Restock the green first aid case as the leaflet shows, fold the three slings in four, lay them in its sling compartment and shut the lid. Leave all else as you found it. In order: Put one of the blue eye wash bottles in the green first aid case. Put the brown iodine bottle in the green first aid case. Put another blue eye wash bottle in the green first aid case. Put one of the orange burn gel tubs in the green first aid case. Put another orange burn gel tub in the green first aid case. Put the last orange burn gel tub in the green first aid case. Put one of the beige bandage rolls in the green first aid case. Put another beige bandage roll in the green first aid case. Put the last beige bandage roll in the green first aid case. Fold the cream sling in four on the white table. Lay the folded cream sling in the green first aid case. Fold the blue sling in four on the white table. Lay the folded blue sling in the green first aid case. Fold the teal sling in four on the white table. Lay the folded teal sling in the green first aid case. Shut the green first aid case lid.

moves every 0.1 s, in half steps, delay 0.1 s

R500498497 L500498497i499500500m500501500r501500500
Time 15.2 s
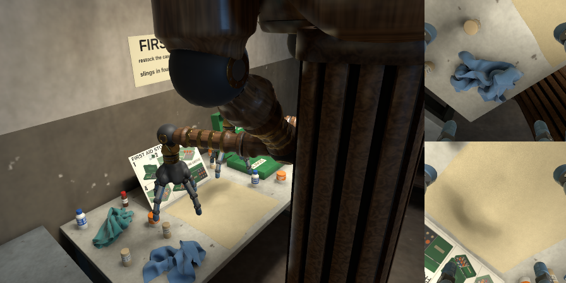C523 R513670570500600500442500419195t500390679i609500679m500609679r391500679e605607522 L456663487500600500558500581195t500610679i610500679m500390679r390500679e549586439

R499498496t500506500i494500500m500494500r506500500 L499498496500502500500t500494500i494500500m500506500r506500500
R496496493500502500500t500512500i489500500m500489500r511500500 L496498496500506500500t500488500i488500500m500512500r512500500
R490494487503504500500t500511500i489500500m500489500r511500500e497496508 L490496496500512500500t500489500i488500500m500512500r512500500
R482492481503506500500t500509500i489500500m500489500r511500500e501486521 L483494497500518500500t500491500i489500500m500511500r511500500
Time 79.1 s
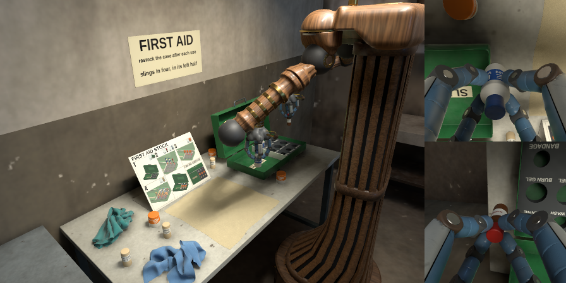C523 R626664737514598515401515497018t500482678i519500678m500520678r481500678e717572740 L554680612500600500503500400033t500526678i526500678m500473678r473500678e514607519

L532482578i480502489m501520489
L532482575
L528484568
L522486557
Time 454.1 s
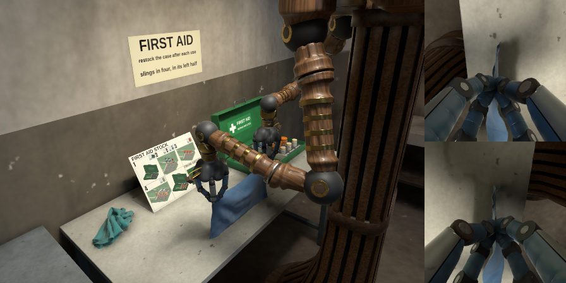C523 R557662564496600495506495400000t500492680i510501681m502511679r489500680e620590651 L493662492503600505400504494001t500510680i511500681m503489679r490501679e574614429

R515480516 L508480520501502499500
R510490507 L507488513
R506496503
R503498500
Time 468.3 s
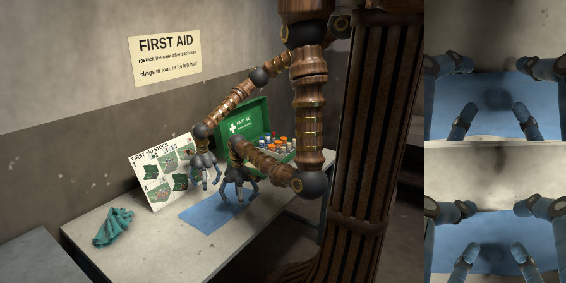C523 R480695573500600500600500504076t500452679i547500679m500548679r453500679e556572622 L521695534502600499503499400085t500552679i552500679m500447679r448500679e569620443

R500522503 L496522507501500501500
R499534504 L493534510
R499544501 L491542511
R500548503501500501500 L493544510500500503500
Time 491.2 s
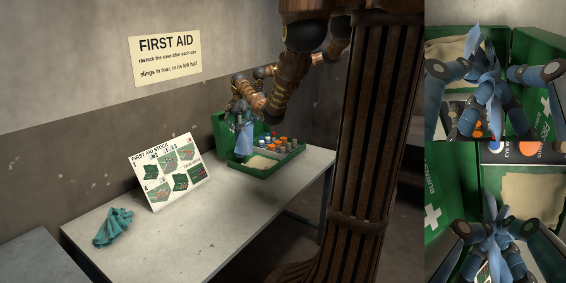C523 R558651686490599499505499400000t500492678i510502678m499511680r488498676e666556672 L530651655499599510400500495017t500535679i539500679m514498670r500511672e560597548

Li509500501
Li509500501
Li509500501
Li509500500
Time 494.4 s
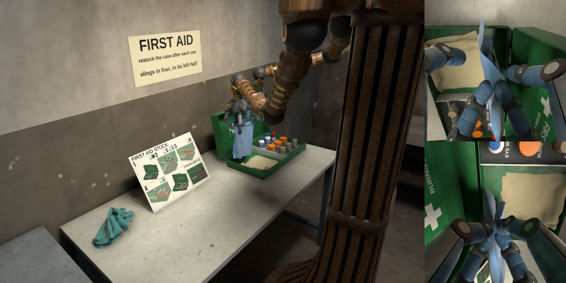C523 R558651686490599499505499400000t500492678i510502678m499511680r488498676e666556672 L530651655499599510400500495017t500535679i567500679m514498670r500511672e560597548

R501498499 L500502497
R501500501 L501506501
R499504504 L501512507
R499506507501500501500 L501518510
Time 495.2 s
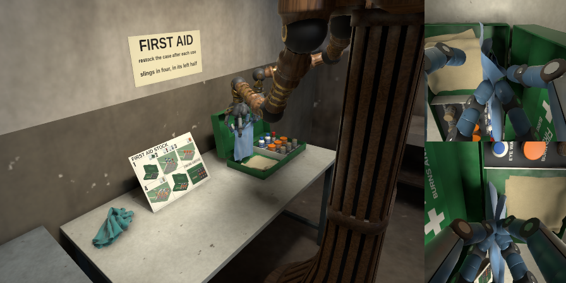C523 R558654689489599499505500400000t500492678i510502678m499511680r488498676e665557672 L531658659499600510400500495016t500535679i567500679m514499670r500511672e559595550

R500518503 L504530507
R501524501504500501500 L501532501
R501528499 L501532499503500503500
R503530494503500503500e496512496 L503532494
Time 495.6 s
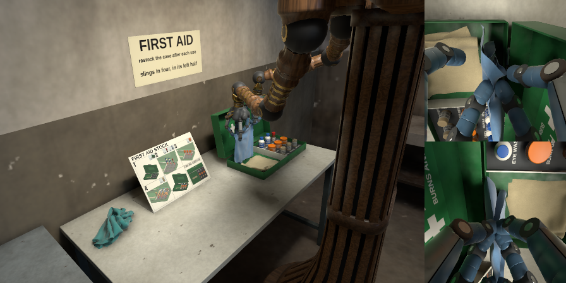C523 R558658691488599500506501400000t500492678i510502678m499511680r488498676e665559671 L531665661498599511400499495016t500535679i567500679m514499670r500511671e559594552

R507528490e500512494 L507530490
R513526487 L510526487501500501500
R517526483501500501500 L516524485503500503500
R517524480503500503500 L517522483
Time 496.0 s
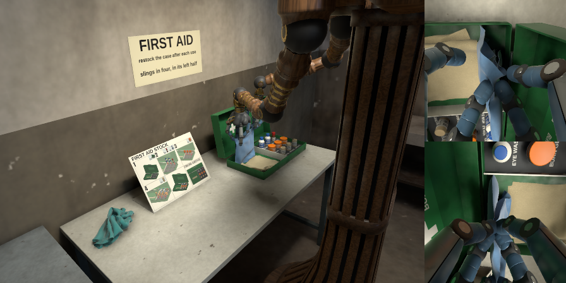C523 R559665690487599501506502400000t500492678i510502678m499511680r488498676e665562669 L532672660497599512400498495016t500535679i567500679m514499670r500511671e559596550

R519524479 L517522480
R520524478 L516520482501500501500
R519522479 L517520480
R521522479 L519520479
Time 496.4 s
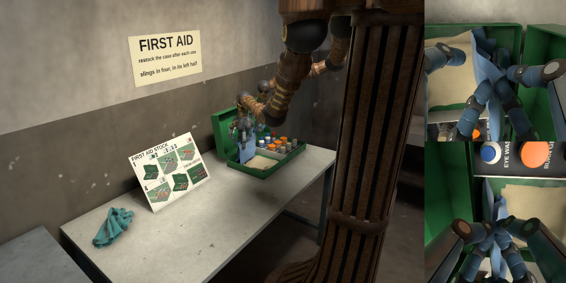C523 R563671686486599502506503400000t500492678i510502678m499511680r488498676e670565666 L535677657496599513400497495016t500535679i567500679m514499670r500511671e561599545

R521522479501500501500 L519518479e513508490
R521522476 L519518479
R523520478 L519516482
R521522479 L520518480
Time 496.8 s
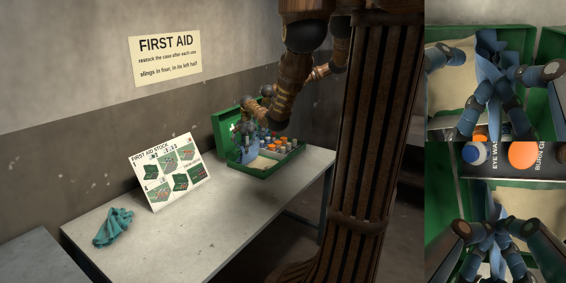C523 R568677682485599503506504400000t500492678i510502678m499511680r488498676e674568663 L540682653496599513400496495016t500535679i567500679m514499670r500511671e564603541

R520522478 L519520479
R520522478 L517518480
R520522478 L519518479
R521522479 L519518479
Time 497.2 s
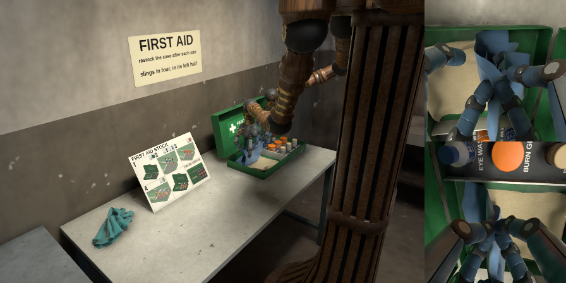C523 R573682677485599503506504400000t500492678i510502678m499511680r488498676e677571660 L544687650495599513400496495016t500535679i567500679m514499670r500511671e565606537

R523520478501500501500 L520516480
R523520478 L520518480
R523522478 L519518479
R520520478 L517516480
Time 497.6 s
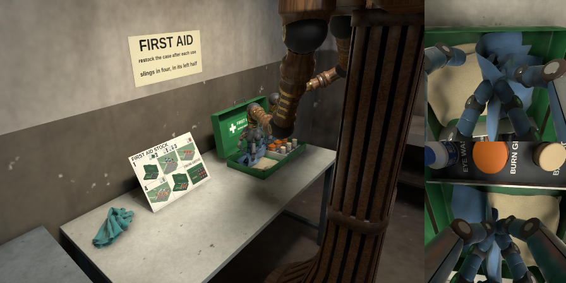C523 R577687673485599503506504400000t500492678i510502678m499511680r488498676e681573656 L548691646495599513400496495016t500535679i567500679m514499670r500511671e567608533

R521520479 L517514480500500497500
R521520479499500499500 L520514480
R521522476497500497500 L520514480499500499500
R521520476 L519514479
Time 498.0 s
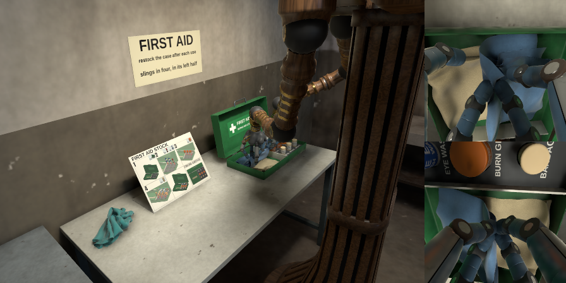C523 R582693669485599503506504400000t500492678i510502678m499511680r488498676e684575653 L553695642497599513400497495016t500535679i567500679m514499670r500511671e568610530

R523520478500500497500 L516514479499500499500
R523520478500500497500 L517514480
R523520478499500499500 L520512480499500499500
R523518478499500499500 L520512480497500497500
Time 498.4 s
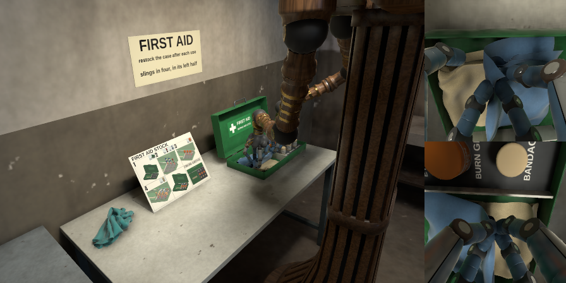C523 R587698664487599502506503400000t500492678i510502678m499511680r488498676e686576651 L557698638497599512400498495016t500535679i567500679m514499670r500511671e569612527

R520514480499500499500 L517510480
R517512480497500497500 L514508483499500499500
R511508486 L510504487500500497500
R509504492 L506502492
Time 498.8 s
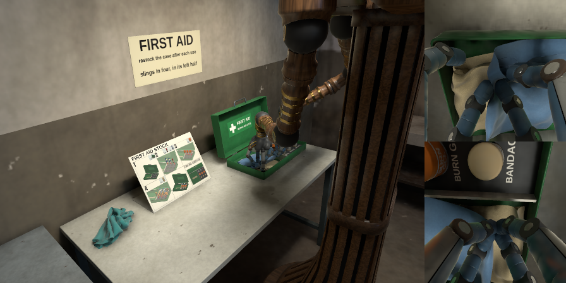C523 R592702660488599500506501400000t500492678i510502678m499511680r488498676e688577649 L561701634499599510400499495016t500535679i567500679m514499670r500511671e569613524

hold
R501498496
hold
hold
Rt500522485i469498477m501465474r526502481 Li479500501m486494500r499488497
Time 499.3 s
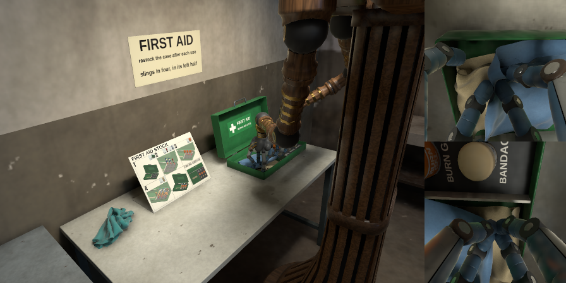C523 R593702659489599500506501400000t500492678i510502678m499511680r488498676e689577648 L561702634500599510400500495016t500535679i567500679m514499670r500511671e569614523

Rt500513490i480498485m501476483r517502488 Li468500500m483460509r459486507
Rt500494498i501498496m501499494r499502498 L500496497m483453509r454484506
Rt500482501i517498501m501515499r485502503 Lm486454506r453489503
Rt500481502i519499502m500519501r483503504 Lm499489502r487500502
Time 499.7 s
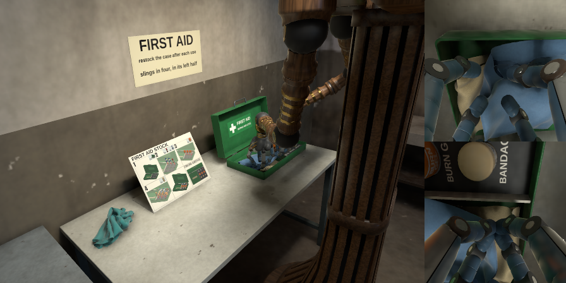C523 R593702659489599500506501400001t500491677i510501677m500511679r487497676e689577648 L561701634500599510400500495045t500535679i541500680m499470677r472498677e569614523

Rt500485502i515500503m500518503 Lm503507500r505504502
Rt500494500m500508501r494501501 Lm506514500r513505502
Rr499500500 Lm503510500r509503500
hold
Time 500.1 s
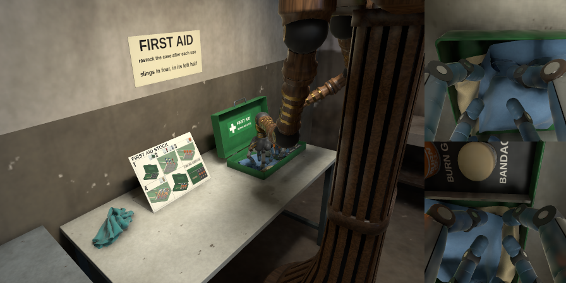C523 R593702659489599500506501400038t500472679i528500679m500529679r471500679e689577648 L561701634500599510400500495053t500535679i535500679m499462679r462499679e569614523

R500496497m500499500
Lr501500500
R501496499 L500496497
hold
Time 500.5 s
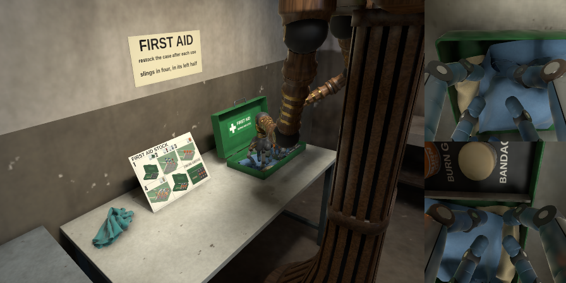C523 R593702659489599500506501400037t500471679i528500679m500528679r472500679e689577649 L561701634500599510400500495050t500535679i535500679m500465679r464500679e569614523

R500496497 L501496496
R500496497e501504496
R500494497 L500496497
hold
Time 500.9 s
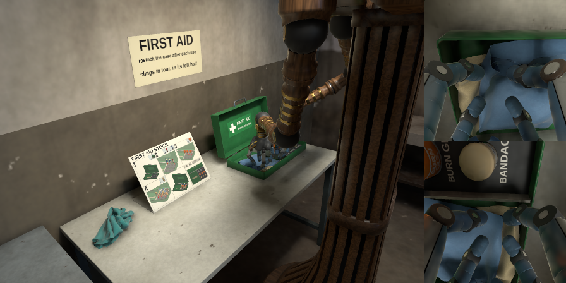C523 R593702660489599500506501400037t500471679i528500679m500528679r472500679e689577648 L561701634500599510400500495050t500535679i535500679m500465679r465500679e570614523

R500496497 L501494499
R500494497 L501492499
R500492497 L500492497
R500490497 L500492497
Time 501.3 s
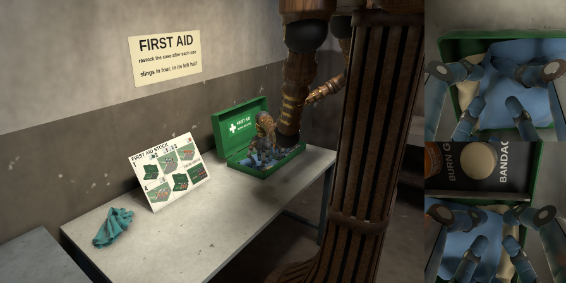C523 R593701659489599500506501400037t500471679i528500679m500528679r472500679e689577648 L561700634500599510400500495050t500535679i535500679m500465679r465500679e570614523

R500488497 L500488497
R501484499 L500482497
R501476499 L500476497
R500470497 L500470497
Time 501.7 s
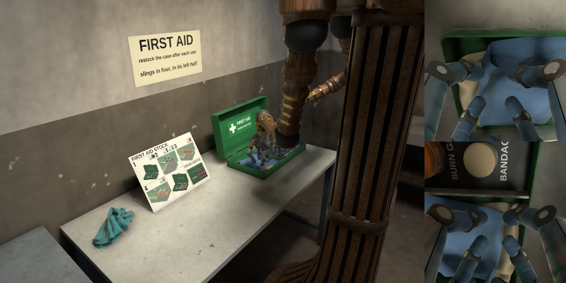C523 R593699659489599500506501400037t500471679i528500679m500528679r472500679e690576649 L561698634500599510400500495050t500535679i535500679m500465679r465500679e569614523

R500468497 L500470494e508496506
R501470499 L499470493e507498504
R500462500 L497462491
R500452500 L494452489497500500500
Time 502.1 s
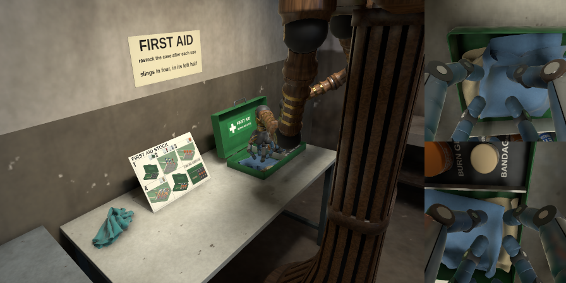C523 R593691660489599500506501400037t500471679i528500679m500528679r472500679e692572650 L561690633500599510400500495050t500535679i535500679m500465679r465500679e570614521

R500446500499500499500e508476511 L493448487
R501446501500500497500e507476513 L490450487
R501446501499500496500e504474516 L489450486497500500500
R503450500499500496500 L487452484
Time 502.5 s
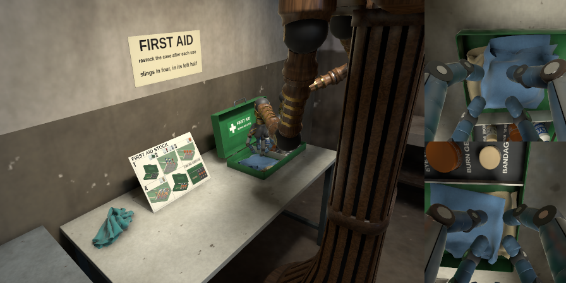C523 R593681660489599500506501400037t500471679i528500679m500528679r472500679e694567652 L560681631500600510400500495050t500535679i535500679m500465679r465500679e570615520

R503460500499500496500 L490460487497500500500
R503470500 L494472489
R501482499 L497486494
L499496496
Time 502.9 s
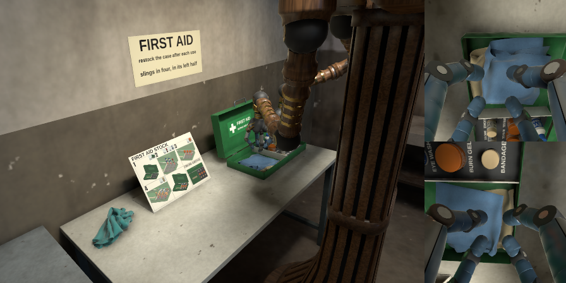C523 R594672661492600500505500400037t500471679i528500679m500528679r472500679e695562655 L557672628500600508400500495050t500535679i535500679m500465679r465500679e569615519

hold
hold
R497498494t500497500i503500500m500503500r497500500 L494498489t500502500i503500500m500497500r498500500
R496496490t500496500i504500500m500504500r496500500 L487496479499498501500t500508500i508500500m500492500r492500500
R493494484 L475492463500498503500t500513500i513500500m500487500r487500500
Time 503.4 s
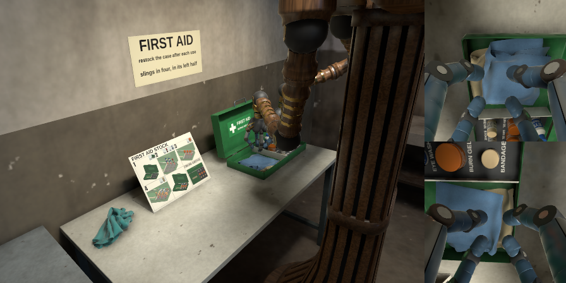C523 R593671661492600499506500400038t500471679i529500679m500528679r471500679e695562655 L557671628500600508400500495051t500535679i535500679m500465679r465500679e569615519

R490494479500502497500 L461488449501498504500t500516500i517500500m500483500r483500500
R486492474 L450488435501496507500t500517500i518500500m500482500r482500500
R483492472 L444488429501496507500t500517500i518500500m500481500r482500500
R486492472500502497500 L444488426500496506500
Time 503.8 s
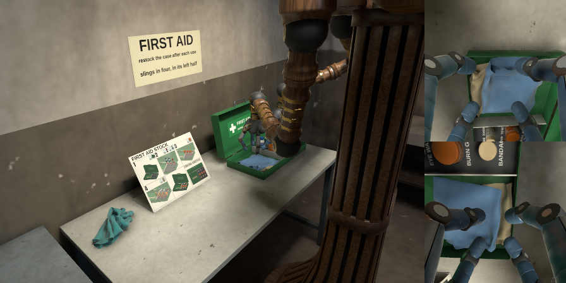C523 R591670657493600499505500400045t500468679i532500679m500532679r468500679e693563656 L549669617496600508400497492085t500553679i552500679m500448679r448500679e567619510

R486490472 L444486426500496506500
R485490473 L444486426500496508500
R485492473500500497500 L444488426500496508500
R485492470500502497500 L444488426500496506500
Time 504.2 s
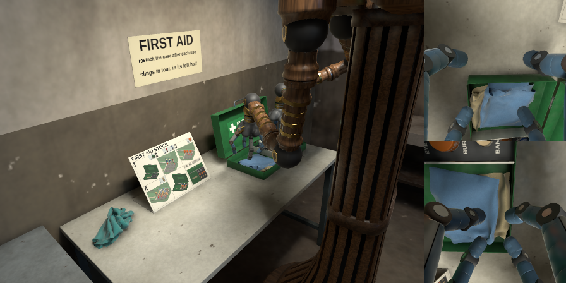C523 R588669652494600499504500400045t500468679i532500679m500532679r468500679e690565656 L538667603492599509401493490109t500564679i564500679m500436679r436500679e565622496

R485492470e482518498 L441486426500496506500
R485492470501500499500e482518498 L444486426500496508500
R486492472500500497500 L444488426500496508500
R485492470500502497500 L443490427501496507500
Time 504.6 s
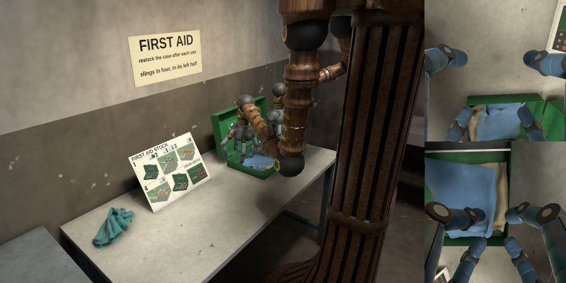C523 R584667645496600500503500400045t500468679i532500679m500532679r468500679e686568657 L523664585486598510402487486110t500564679i564500679m500435679r436500679e564624482

R483492472 L441492429501496507500
R483492472 L440496427501496507500e493498448
R486492472500502497500 L438500429503496509500
R485492470 L438504429503496509500
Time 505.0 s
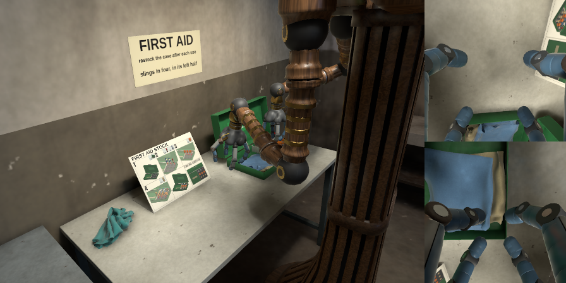C523 R581666640497600500502500400045t500468679i532500679m500532679r468500679e682571657 L512662571481598510403483484110t500564679i564500679m500435679r436500679e563624470

R485494470 L438504429503496509500
R485496470500502497500 L437504430504496510500
R485496470 L438504432504496510500
R485498470500502500500 L437506430504496510500
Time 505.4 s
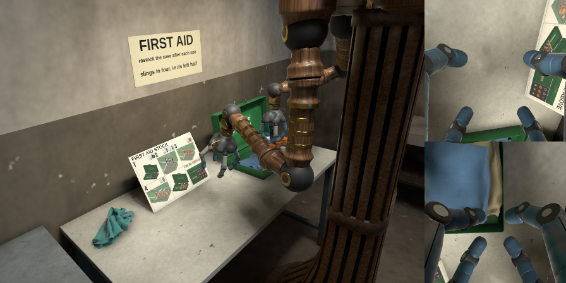C523 R578665633499600500500500400045t500468679i532500679m500532679r468500679e677574658 L496663554474596512405477480110t500564679i564500679m500435679r436500679e564623457

R485500470500502500500e483522491 L437506430504496510500
R486502472500502500500 L437504430504496510500
R485502470500502500500 L438504432507496510500
R485502470500504500500 L438504432507496510500
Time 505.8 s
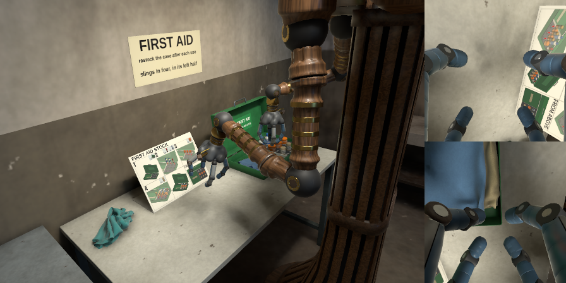C523 R574665627500600500499500400045t500468679i532500679m500532679r468500679e673578656 L481664538467593514407471477110t500564679i564500679m500435679r436500679e566621447

R485502473 L438504429504496510500
R485502470500502500500 L437506430504496510500
R485502470500502500500 L437506430504496510500e504490470
R486502472500504500500 L438506432504496510500
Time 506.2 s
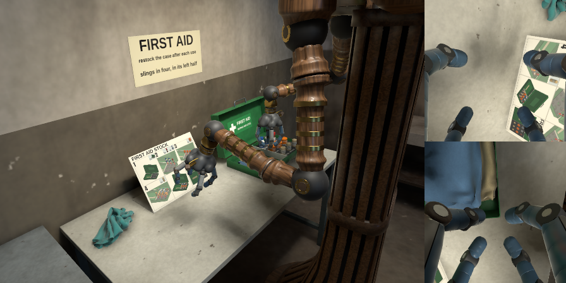C523 R571666621500600499497499400045t500468679i532500679m500532679r468500679e668582655 L467665523460590517410466473110t500564679i564500679m500435679r436500679e569619440

R486502472 L437506433504496510500
R486504472501502501500 L431510439506496509500
R486504472501502501500e479522487 L428516447506498509500
R485502470500502500500e477524486 L424522457504498510500
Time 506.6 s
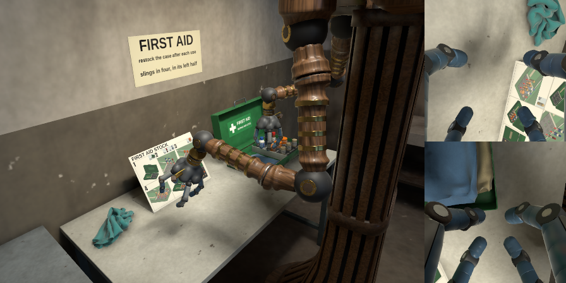C523 R568666616500600500495500400045t500468679i532500679m500532679r468500679e664585653 L454667510455588518413461470110t500564679i564500679m500435679r436500679e569617436

R485502473500502500500e476520487 L421526463504496510500
R485504473500504500500 L420526467506496509500
R486504472 L421528468506498509500
R486502472500502500500 L421526466503498509500
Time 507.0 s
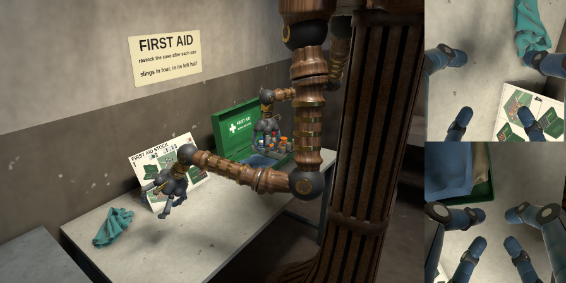C523 R564667609500600500492500400045t500468679i532500679m500532679r468500679e659590650 L434673500449584521416458467110t500564679i564500679m500435679r436500679e565620443

R487502473500502500500 L425524467503498509500
R493502482500502500500 L449518480503498506500
R497500489 L475510491501498504500
R499498493 L484504493500498506500
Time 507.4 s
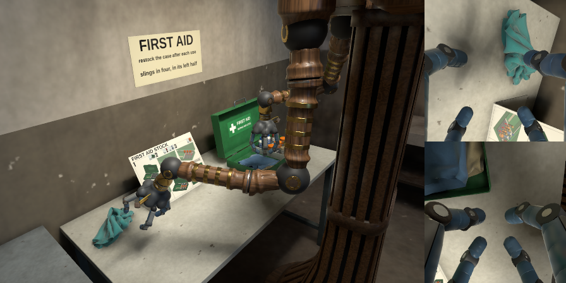C523 R561668604500600500491500400045t500468679i532500679m500532679r468500679e655593648 L419678493446581523418455465110t500564679i564500679m500435679r436500679e559623456

R499498493 L486502491
R499500493 L484502493500498503500
R499500493500502500500 L483504494
R497500494 L484506496501500501500e491504551
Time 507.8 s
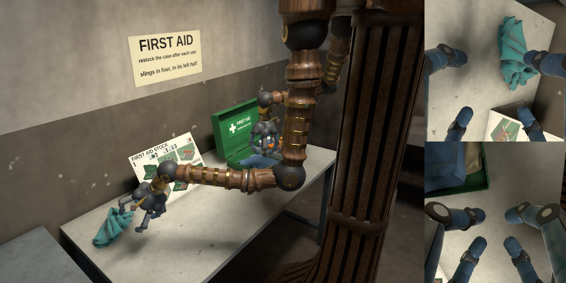C523 R560668602500600500490500400045t500468679i532500679m500532679r468500679e654594648 L415679491444580523419453464110t500564679i564500679m500435679r436500679e558623462

R499500496 L490510496e490500513
R500500494 L487508493500498503500e485496473
R497500489 L476506487501498504500e472490438
R494500483 L465510481503498503500e455482412
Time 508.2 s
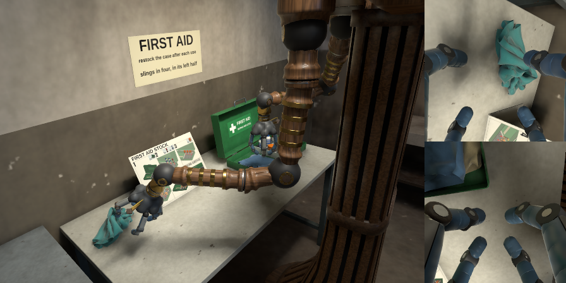C523 R559669602500600500490500401045t500468679i532500679m500532679r468500679e653595647 L411681490443579523420453463110t500564679i564500679m500435679r436500679e555623465

R492500483500502500500 L459510479503498503500e447476412
R493500487 L465508484503500506500e458480440
R497500494 L477506489e475488472
R501500499 L492500494
